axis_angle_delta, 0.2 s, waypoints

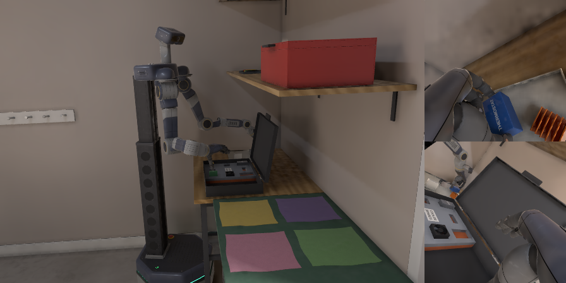R 354 -301 203, 29 44 -85, 47 70 53, 96, tips 15 -12 123, 21 106 124, 4 106 125, -13 107 122, -28 104 102. L 592 399 53, 1 0 -100, -91 -42 -1, 36, tips 15 -11 124, 15 -81 125, 6 -44 64, -10 -41 57, -22 -41 51. Base. Camera 544 -1938 721, -13 96 -25, 99 12 -4

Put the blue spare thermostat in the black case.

right position: 0.0 0.0 0.0
left position: 0.0 0.0 1.1; rotation: -0.49 0.80 -0.34 0.1; gripper: 2.1; thumb: 0.1 -1.5 -0.2; index: 0.1 1.5 -0.2; middle: 0.0 0.0 0.0; ring: 0.0 -0.1 -0.1; little: 0.0 0.0 0.0
base: 0.0 0.0 0.0
